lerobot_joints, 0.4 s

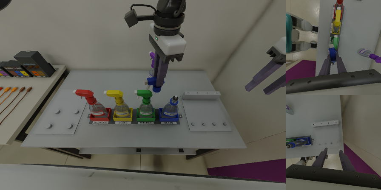R joints 120 71 -107 100 -78 100 -139, 423 -403 1037, 0 0 -100, -20 -98 0, 50. L joints 118 4 -103 81 -60 85 1, 430 -35 1052, -1 1 -100, 95 32 0, 21. Torso joints 361. Base. Head 3 52. Camera 145 4 1323, 61 4 -79, 6 -100 0
{"right_j1.pos": 120.3, "right_j2.pos": 71.1, "right_j3.pos": -106.9, "right_j4.pos": 100.4, "right_j5.pos": -78.4, "right_j6.pos": 100.0, "right_j7.pos": -139.4, "right_grip.pos": 39, "left_j1.pos": 118.1, "left_j2.pos": 4.2, "left_j3.pos": -102.8, "left_j4.pos": 81.5, "left_j5.pos": -60.4, "left_j6.pos": 85.3, "left_j7.pos": 1.3, "left_grip.pos": 16, "t1.pos": 361.4, "forward.pos": 0.0, "left.pos": 0.0, "turn_left.pos": 0.0, "pan.pos": 3.4, "tilt.pos": 52.0}

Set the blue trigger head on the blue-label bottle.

{"right_j1.pos": 120.3, "right_j2.pos": 71.1, "right_j3.pos": -106.9, "right_j4.pos": 100.4, "right_j5.pos": -78.3, "right_j6.pos": 100.0, "right_j7.pos": -139.4, "right_grip.pos": 39, "left_j1.pos": 114.7, "left_j2.pos": -9.3, "left_j3.pos": -102.6, "left_j4.pos": 67.5, "left_j5.pos": -60.9, "left_j6.pos": 85.3, "left_j7.pos": 3.1, "left_grip.pos": 0, "t1.pos": 361.4, "forward.pos": -0.2, "left.pos": 0.0, "turn_left.pos": 0.0, "pan.pos": 3.3, "tilt.pos": 51.9}
